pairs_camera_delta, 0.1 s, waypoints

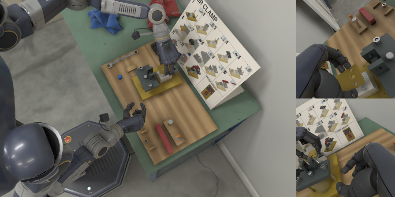R -45 27 970, 9 -64 76, 100 8 -5, 10, tips 15 29 124, 15 64 125, 6 43 74, -10 40 66, -21 39 59. L 72 -135 1048, 3 40 91, -42 -82 38, 40, tips 15 -18 124, 24 -74 125, 7 -74 125, -10 -41 58, -22 -41 52. Base. Camera 1049, -2 -37 -93

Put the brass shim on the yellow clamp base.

R: position x=+0 y=+0 z=+0 rotation rx=-0.2 ry=+0.0 rz=-0.1 grip=+1 thumb thumb_x=+0 thumb_y=+1 thumb_z=+0 index index_x=+1 index_y=+0 index_z=+0 middle middle_x=+0 middle_y=+1 middle_z=+0 ring ring_x=+0 ring_y=+0 ring_z=-1 little little_x=+0 little_y=+0 little_z=+0 | L: position x=+1 y=+2 z=+5 rotation rx=+0.2 ry=+0.1 rz=+0.0 grip=-14 thumb thumb_x=+1 thumb_y=-8 thumb_z=-1 index index_x=-1 index_y=+4 index_z=-1 middle middle_x=+0 middle_y=+3 middle_z=-1 ring ring_x=+0 ring_y=+1 ring_z=+1 little little_x=+1 little_y=+1 little_z=+1 | base forward=+0 left=+0 turn_left=+0.0
